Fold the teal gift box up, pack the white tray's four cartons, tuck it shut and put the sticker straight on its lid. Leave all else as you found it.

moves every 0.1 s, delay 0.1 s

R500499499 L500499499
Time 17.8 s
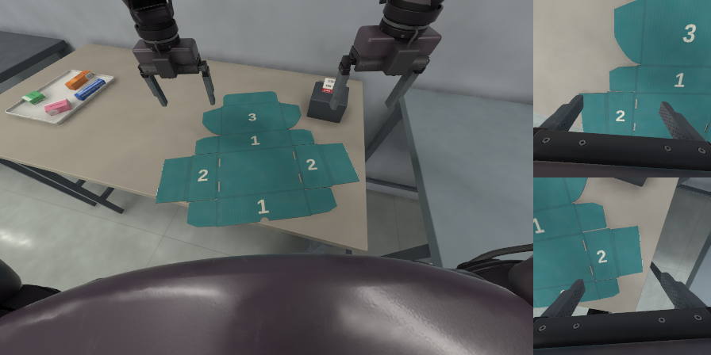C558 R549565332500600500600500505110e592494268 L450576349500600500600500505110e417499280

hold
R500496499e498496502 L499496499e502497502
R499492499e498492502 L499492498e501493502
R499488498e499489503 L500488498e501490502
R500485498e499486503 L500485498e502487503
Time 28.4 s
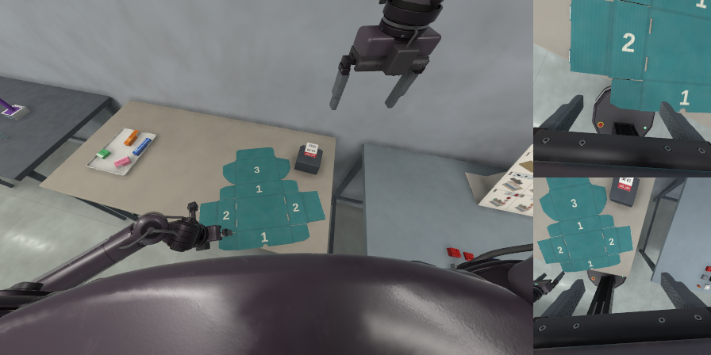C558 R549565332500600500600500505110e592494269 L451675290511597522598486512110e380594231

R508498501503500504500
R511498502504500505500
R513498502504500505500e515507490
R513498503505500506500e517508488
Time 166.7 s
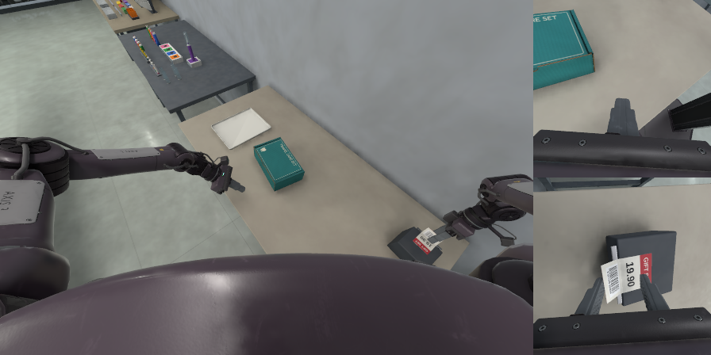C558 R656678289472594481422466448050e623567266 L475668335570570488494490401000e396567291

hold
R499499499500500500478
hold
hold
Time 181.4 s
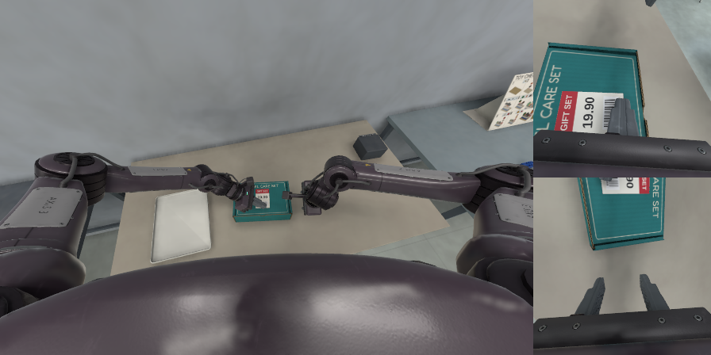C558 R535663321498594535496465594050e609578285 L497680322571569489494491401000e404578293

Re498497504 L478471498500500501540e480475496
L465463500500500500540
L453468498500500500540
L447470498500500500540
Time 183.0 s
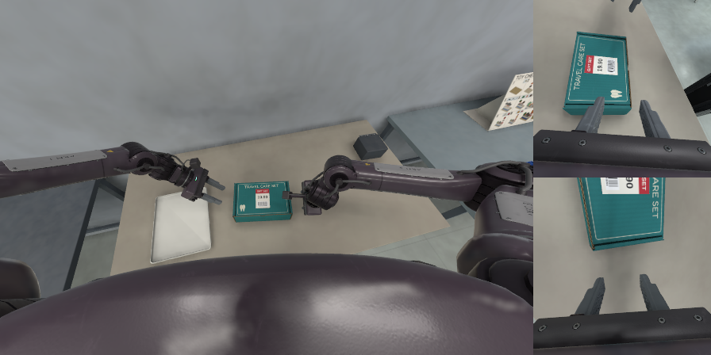C558 R535662321498594535496465594050e609576285 L458653321571570489494490401051e379556274

hold
hold
hold
hold
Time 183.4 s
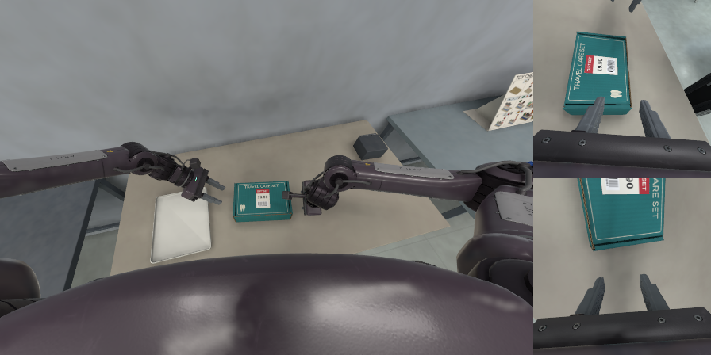C558 R535662321498594535496465594050e609576285 L458653321571570489494490401051e379556274

done
